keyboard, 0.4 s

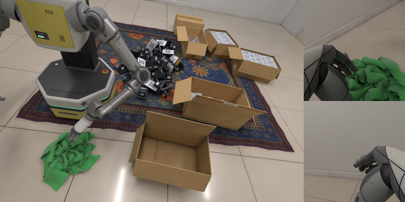R -584 539 368, 69 65 -32, -10 -35 -93, 104, tips 9 -10 133, 25 112 135, 7 113 135, -11 113 131. L -357 909 447, -32 95 -7, 40 20 89, 68, tips 12 -9 134, 25 -92 135, 6 -93 135, -11 -94 131. Camera 1071, 10 75 65, 99 -14 0

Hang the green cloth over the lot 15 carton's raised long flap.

L> a24 f61 s1 x14 thumb 1 -4 0 index 0 6 0 middle 0 6 0 ring 0 6 0
